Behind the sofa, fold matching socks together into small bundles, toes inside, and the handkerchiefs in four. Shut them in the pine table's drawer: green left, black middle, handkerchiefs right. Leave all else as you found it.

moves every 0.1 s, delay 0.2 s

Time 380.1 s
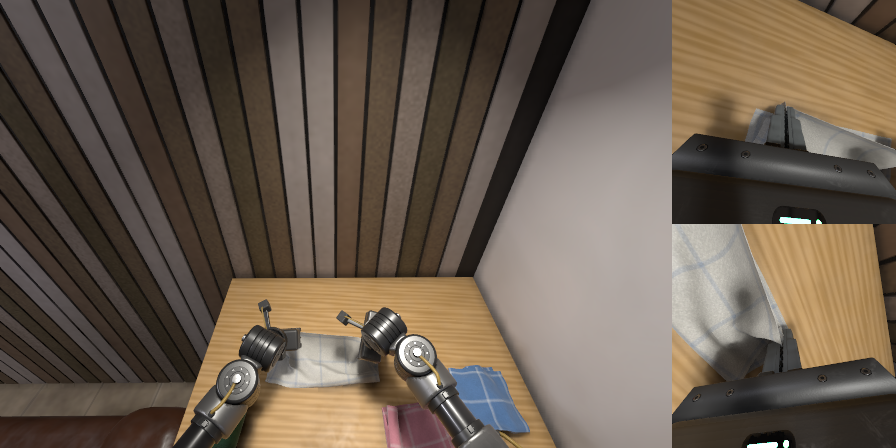C538 R520689361490590542522461589002e565642271 L466689365507578562599490502002e427645262 E500538

R510511499498500498500 L510510493
R509509499498500499500 L509507494500499500500
R506507499498500499500 L506506495
hold
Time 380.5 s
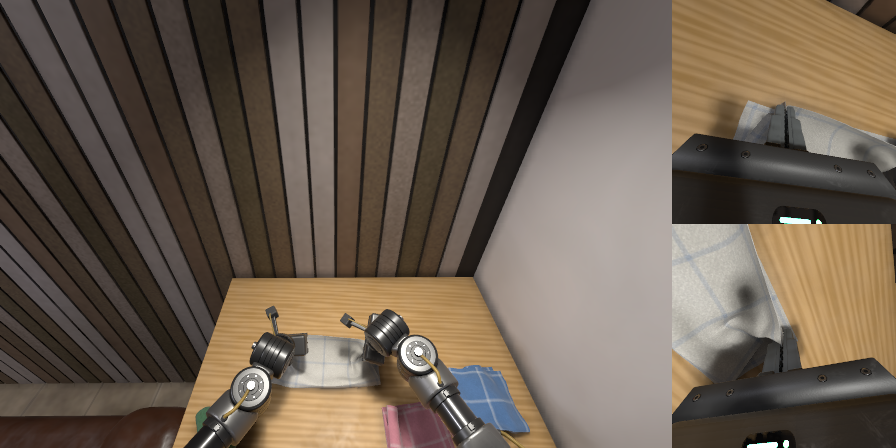C538 R523693361492591540522463590002e566642271 L470693363505578563599491504002e428645262 E500538

hold
hold
R501499500500500500520 L499500500500500500525
R501497502 L497499500
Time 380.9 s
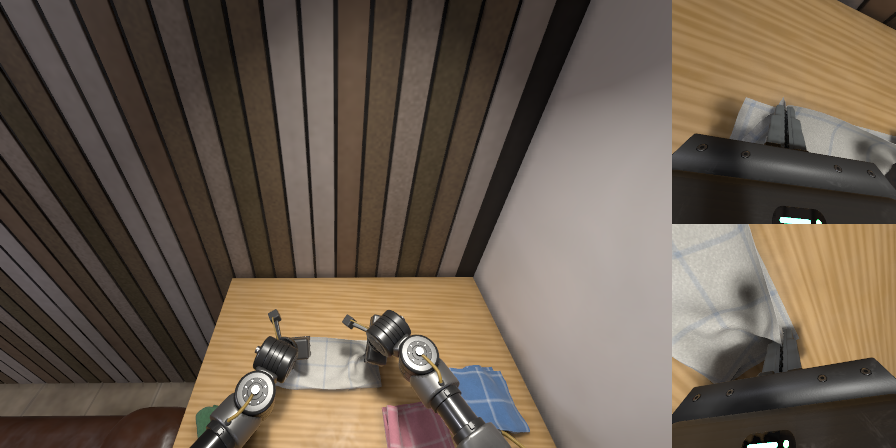C538 R524694360492592539522463591002e566642272 L471693363505578563599490504002e429645262 E500538

R502494505501501500518 L495497500500500500534
R505492510502501500500 L493496501499500500500
R509492513503501499500 L494494502498500500539
R511489510503501499500 L497491501498500500500
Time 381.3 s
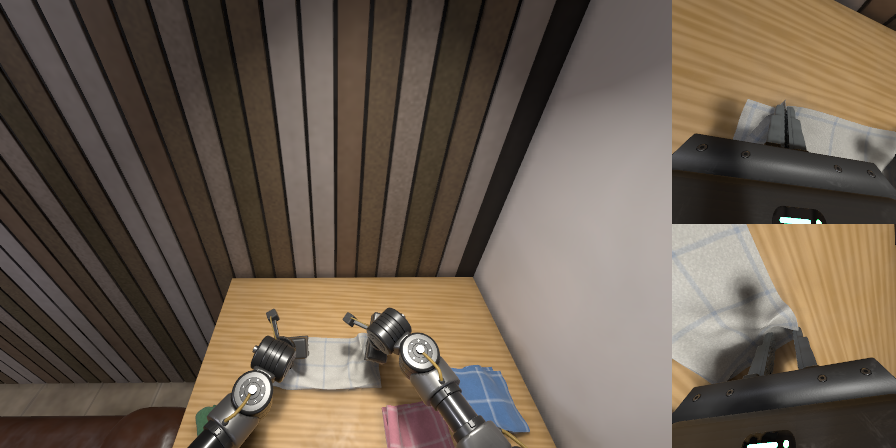C538 R525692362493591540522462590026e566642273 L469692363505578562599491504011e428645262 E500538

R512485506503501499504 L500489501497501500517
R511483502503501500500 L501487499495501501500
R510482500502502501500 L501485499494501501500
R509482499501503501500 L502485498494502500500
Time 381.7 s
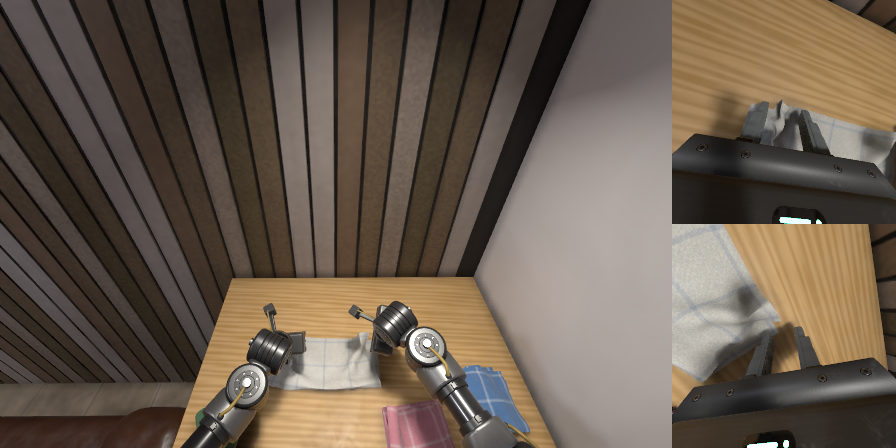C538 R529686365494590544523458588030e569641273 L468688363505581559600491503043e428645263 E500538

R508482500501504501500 L504486498494502500500
R506485500 L504489498495502500500
R504489500500502500500 L504491499496501500500
R502494500 L502495499497501500500
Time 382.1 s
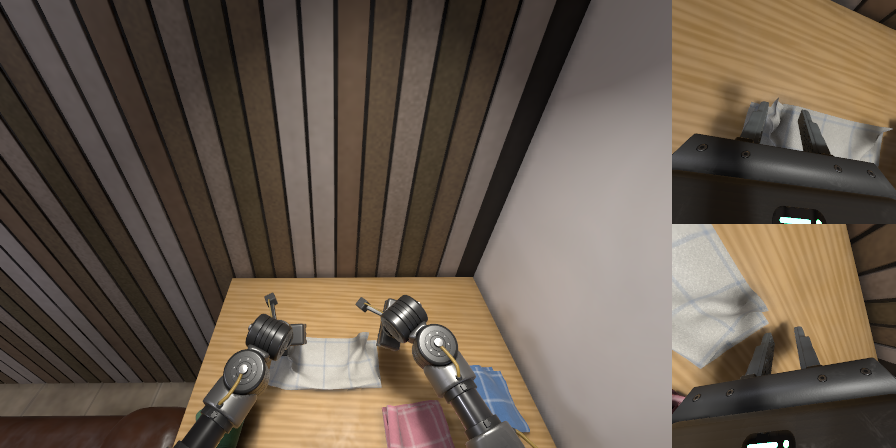C538 R533679365495589546528457586030e569642271 L470683362506585552600492501043e432645265 E500538

R500497500500501500500
R500499500
hold
hold
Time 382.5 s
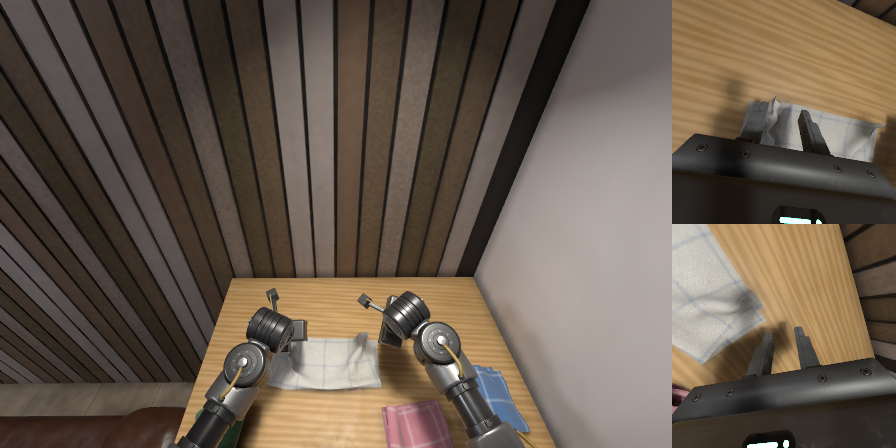C538 R533678365495589546529457586030e568642272 L470682362507586550600492501043e434645265 E500538

R503498498501502501500 L505500498499500500503
R506494495502504502500 L511500495497500501500
R511490491503507503500 L518500492495500502500
R516488487503509504500 L522501489493500502500
R519488486502510505500 L524502488492500502500
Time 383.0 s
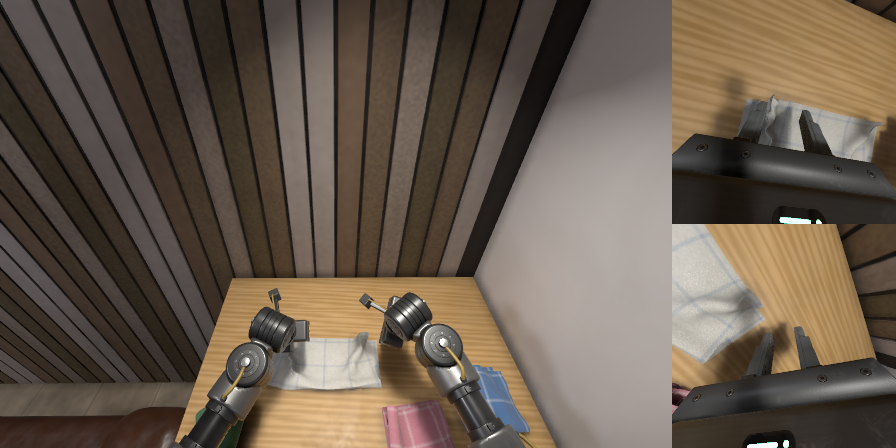C538 R535676364495588547532456584030e570643268 L473682361506588547600493501046e435644267 E500538

R518488485501511505500 L524503487492501502500
R518488485501511505500 L522505487492501502500
R518488485501511505500 L521508487492501502500
R518489484500512506500 L518509488492501502500
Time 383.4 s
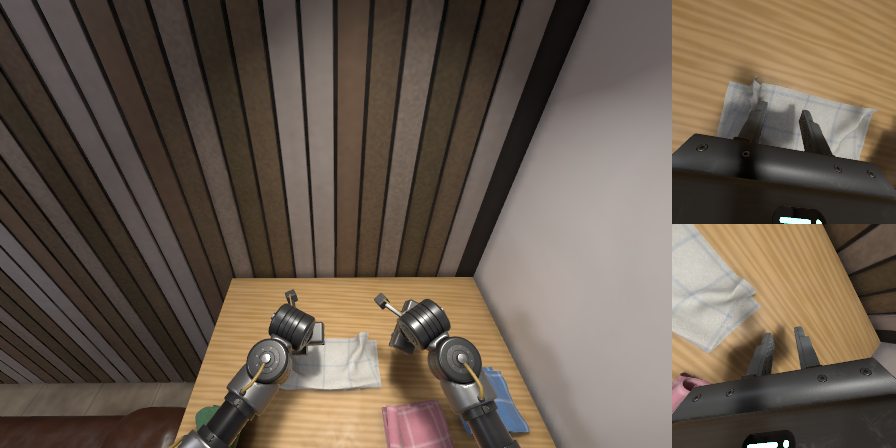C538 R542671358497586550547457577030e571646261 L482683356504592538600496501046e440642270 E500538

R518490483500512506500 L516510490493501502500
R518491482501511505500 L512514491493501502500
R516492481501510504500 L510517492493501502500
R513493484501508503500 L506516494495501501500
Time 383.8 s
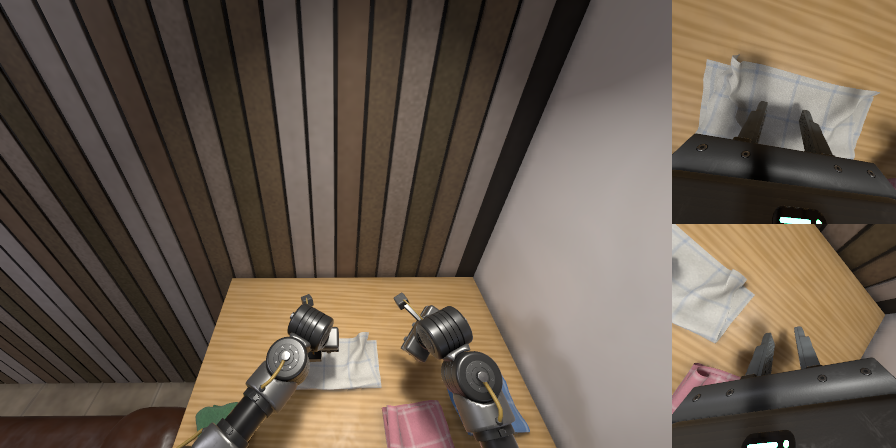C538 R550666351498585552564461566030e571648253 L490688351501596527600499500046e446641272 E500538

R510495488501506502500 L504513497496501501500
R505498494 L501508498
R501500498
hold
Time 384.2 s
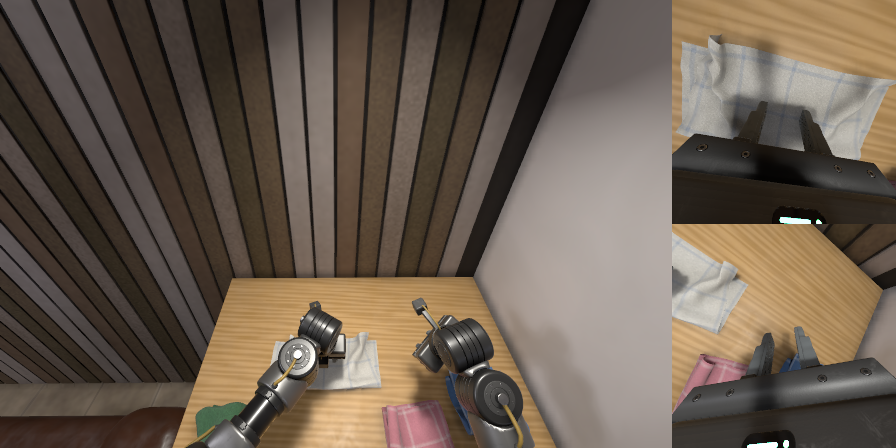C538 R554664346500585553571463560030e573649248 L492693350500598521600501499046e450640273 E500538

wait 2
L500500500
L500502500
L500503500
L500504500
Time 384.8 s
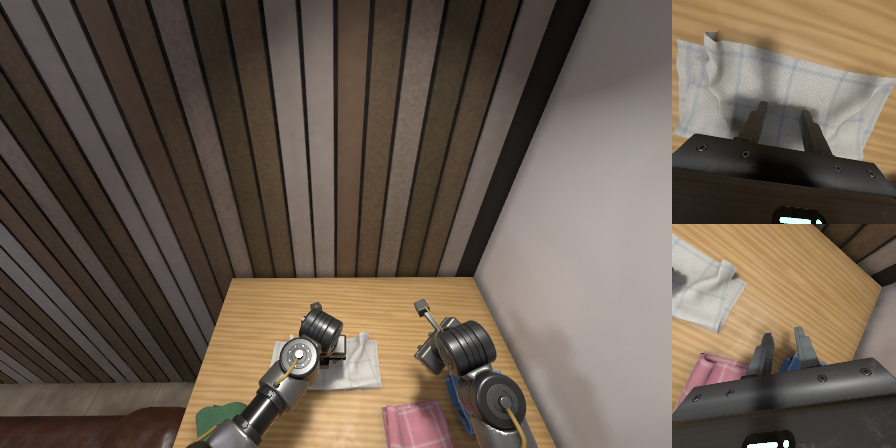C538 R554664345500585553571463560030e573649248 L492693349500598521600501499046e449640273 E500538

L500504500
L500504500
L500503500
L500503500
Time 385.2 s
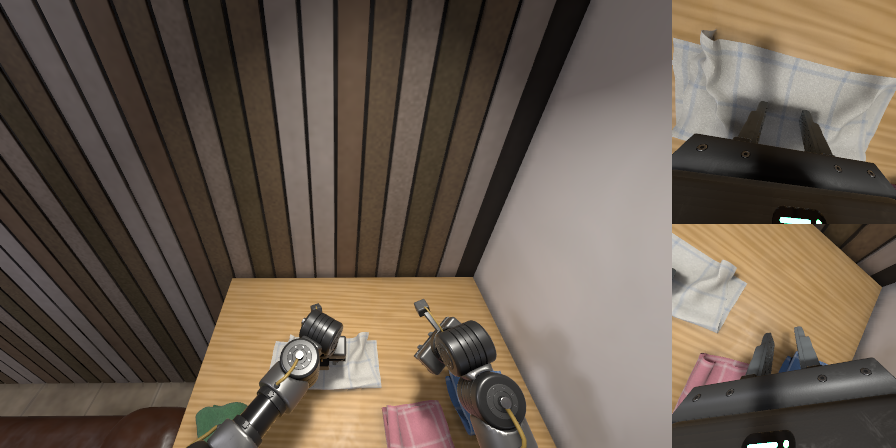C538 R554664345500585553571463560030e573649248 L492695349500598521600501499046e450640273 E500538

L500503500500500500494
hold
hold
L500503500500500500490
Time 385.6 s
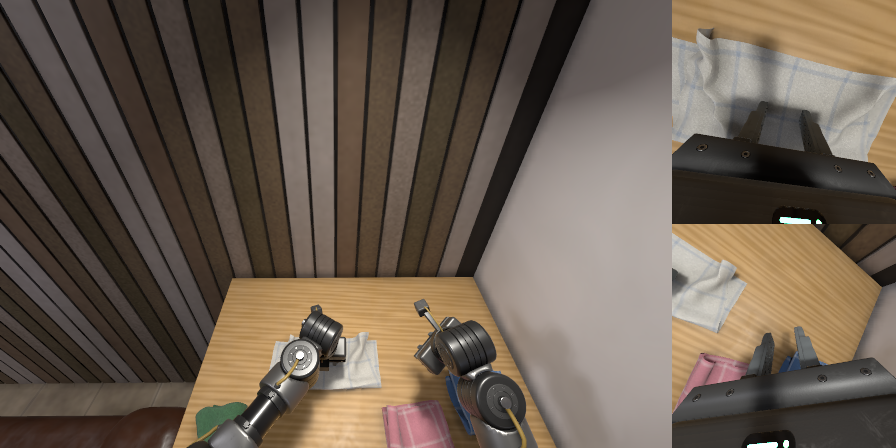C538 R554664346500585553571463560030e573649248 L492696350500598521600501499046e450640273 E500538

hold
hold
hold
L499504500500500500504
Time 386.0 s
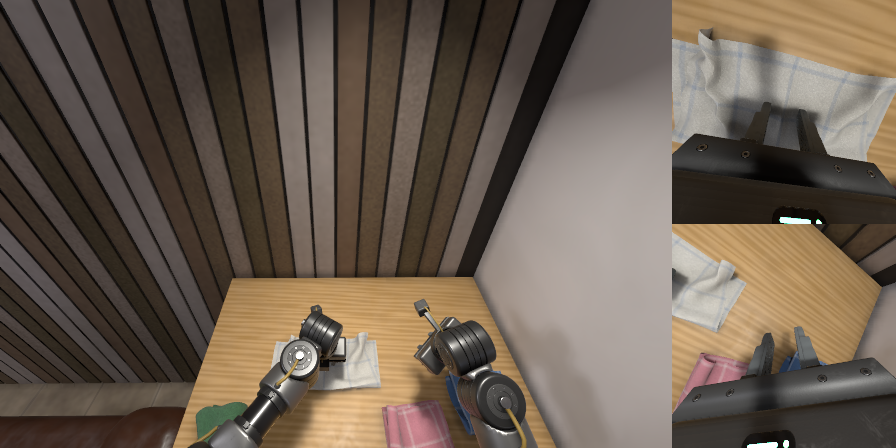C538 R554664346500585553571463560030e573649248 L492696350500598521600500499036e450640273 E500538

L499504500500500500496
hold
hold
hold
hold
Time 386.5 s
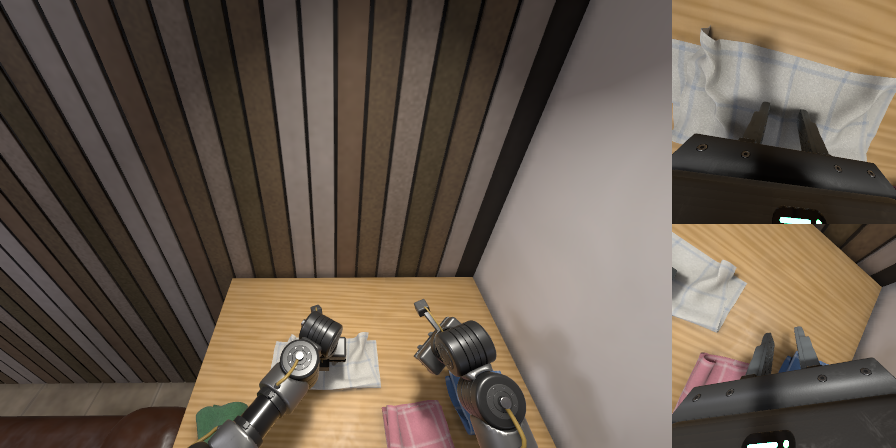C538 R554664346500585553571463560030e573649248 L492696350500598521600500499032e450640273 E500538

L499503499
L499504499500500501491
hold
L498504500499500501503
hold
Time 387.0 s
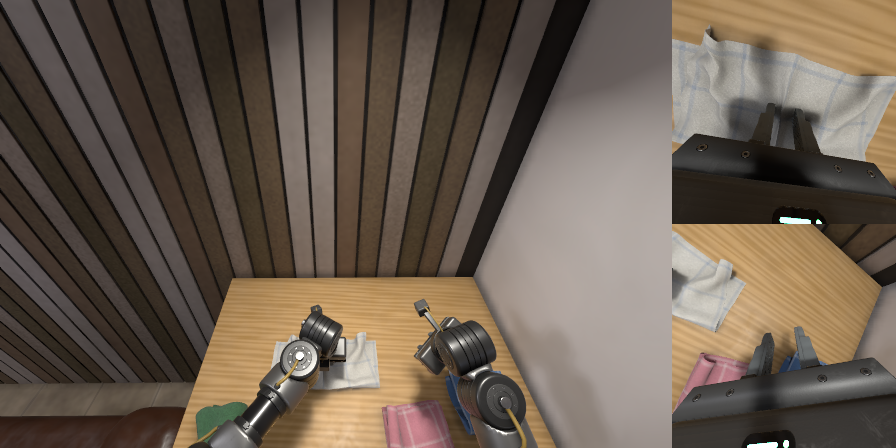C538 R554664346500585553571463560030e573649248 L492696350500598522600500498024e450640273 E500538

L499504500499499500494
L499504499500500500490
L499503499500500500490
L498504499500500501503
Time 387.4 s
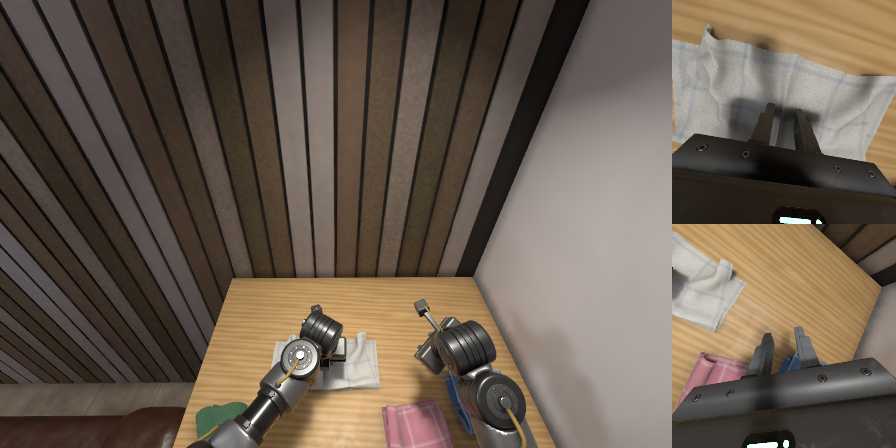C538 R554664346500585553571463560030e573649248 L492696350500598521600500499020e450640273 E500538

L499504499500500501494
L499504499500500500490
L499504500499500500500
L498504500499500501503
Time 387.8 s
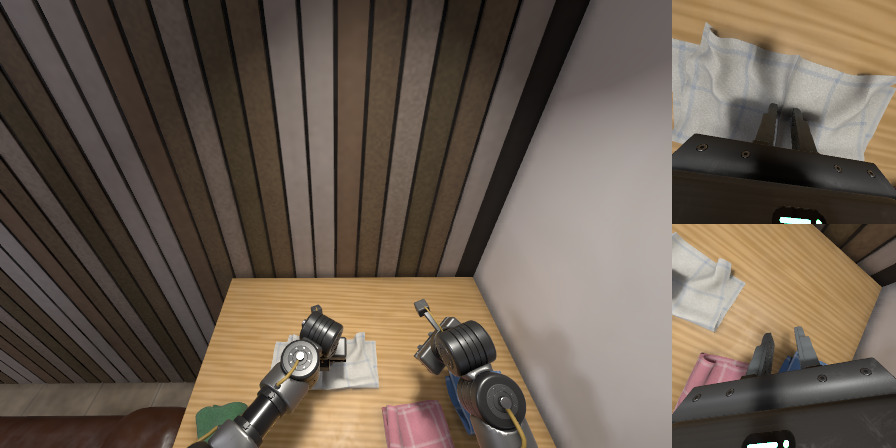C538 R554664346500585553571463560030e573649248 L492696350500598522600500499011e450640273 E500538

L498504500499500501497
hold
hold
hold
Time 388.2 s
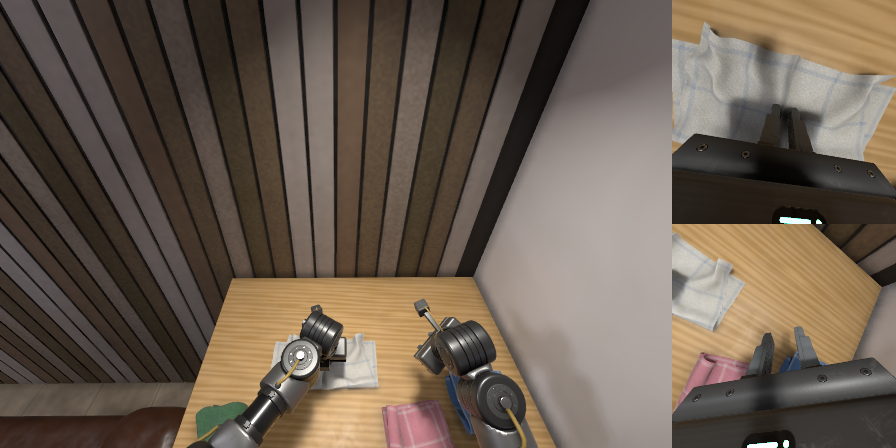C538 R554664346500585553571463560030e573649248 L492696350500598521600500499013e450640273 E500538

L500504499500500500503
hold
L499503499500500500495
hold
L499504500
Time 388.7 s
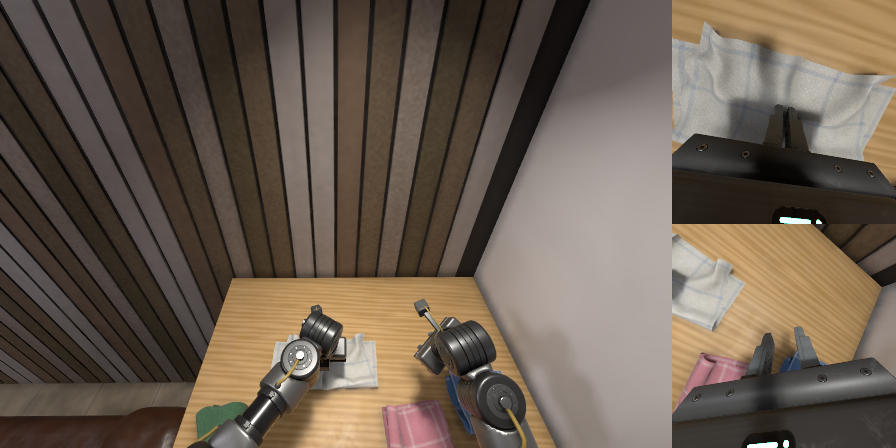C538 R554664346500585553571463560030e573649248 L492696350500598521600500499007e450640273 E500538

L500504500
hold
hold
L500499499
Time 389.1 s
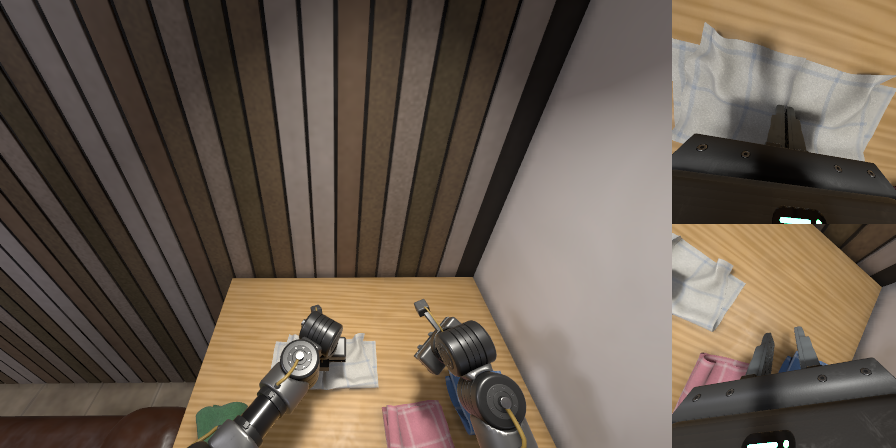C538 R554664346500585553571462560030e573649248 L492696350500598521600500499002e450640273 E500538

L500495499
L499489500
L499486500
L499484499
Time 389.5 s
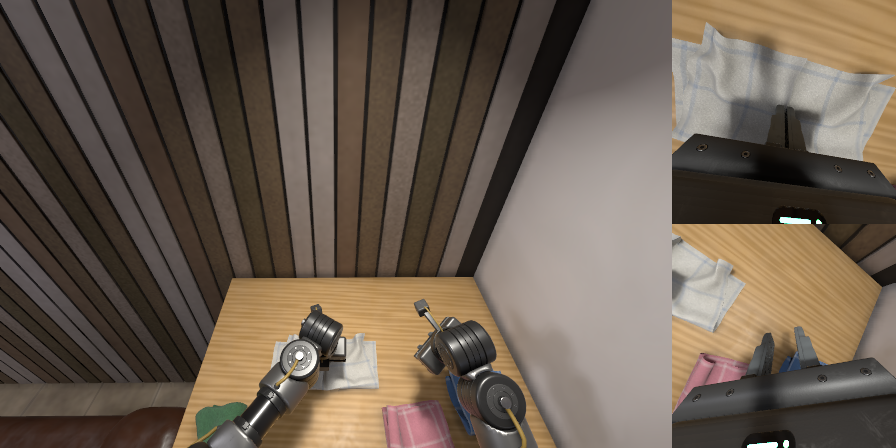C538 R554664345500585553571463560030e573649247 L492694349500598521600500499002e449640272 E500538

L500485499
L500488500
R500500500 L500491500
hold
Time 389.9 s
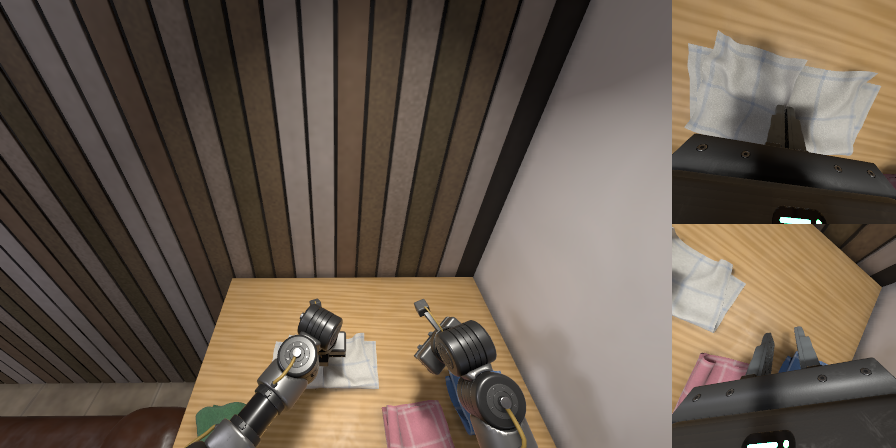C538 R554664345500585553571463560030e573649248 L492688349500598521600500499002e449640273 E500538

L500498500
hold
hold
L500503500
L500506500
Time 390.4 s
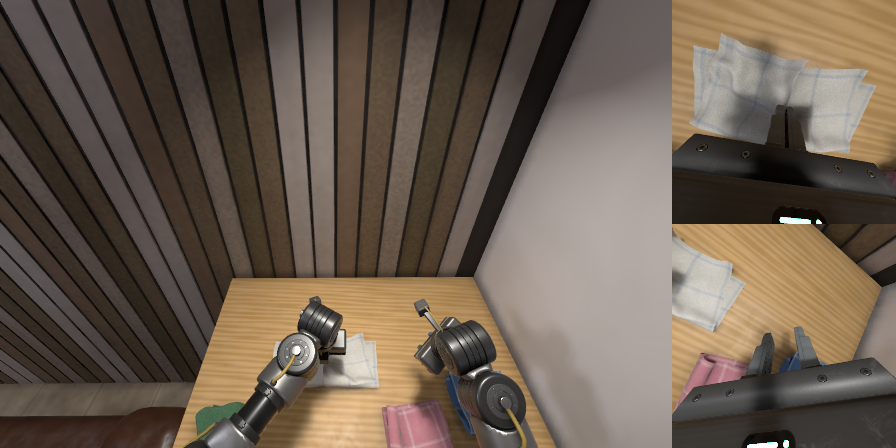C538 R554664345500585553571463560030e573649248 L492687349500598521600500499002e449640273 E500538

L500509500
L500511500499500500510
L500513499498500500509
L500512499498500500540
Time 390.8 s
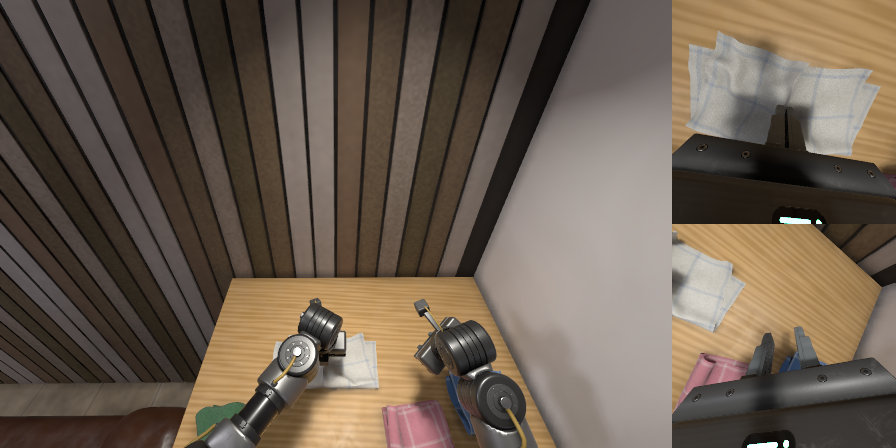C538 R554664345500585553571463560030e573649248 L492690349500598520600500499002e450640273 E500538

L500510499497500500540
L500508499497500500540
L501504500498500500540
L500501500499500500527
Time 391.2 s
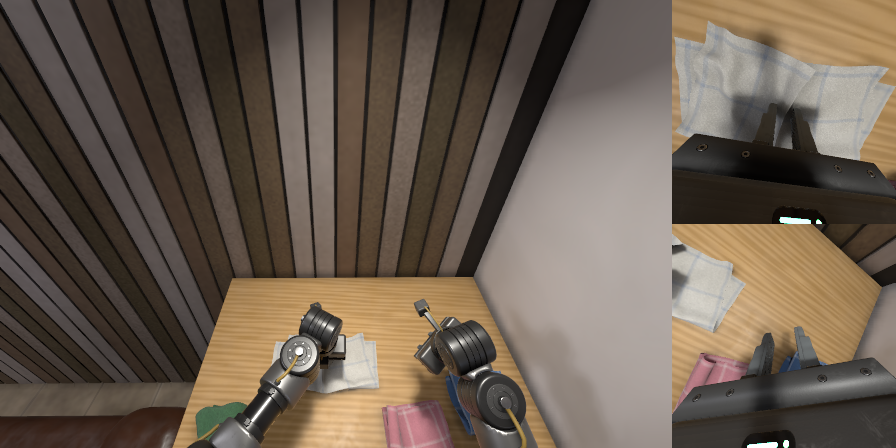C538 R554664345500585553571463560030e573649248 L492694349500599517600500499035e451639274 E500538

hold
hold
hold
hold
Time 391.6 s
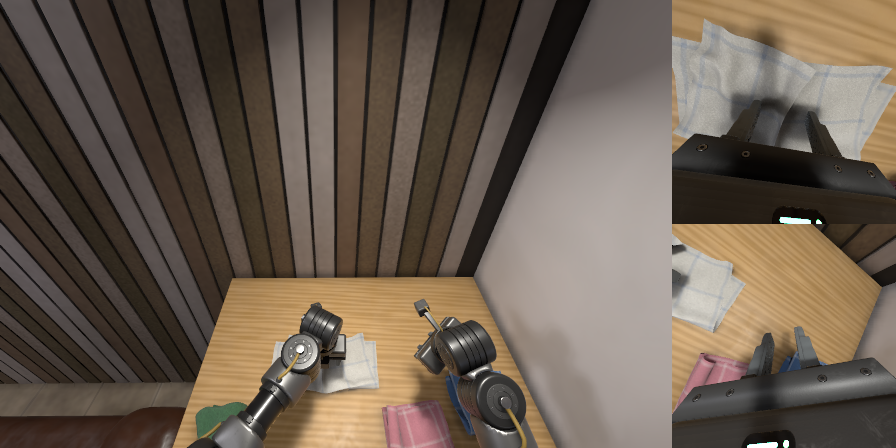C538 R554664345500585553571463560030e573649248 L492695349500599516600500499062e452639274 E500538

hold
L500502499
L500503499
L500504500
L500505501
L500505500
